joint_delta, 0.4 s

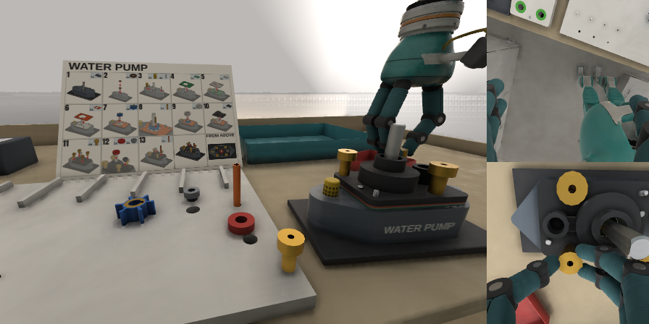R joints 54 105 -42 122 103 -83 -35, 345 -399 111, -1 -1 -100, 32 95 -1, 16, tips 0 -16 145, 12 16 146, -12 17 146. L joints 138 85 -82 101 -51 115 -37, 344 275 397, 0 0 -100, 0 -100 0, 126, tips 0 75 145, 12 -74 147, -12 -74 147. Torso joints 472. Base. Head -29 18. Camera 190 -45 187, 83 -45 -31, -48 -88 0

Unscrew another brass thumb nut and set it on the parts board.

R501500499500502499476485t500514494i500491497m500490497 L501501500500500500500500 B500500500 E501499
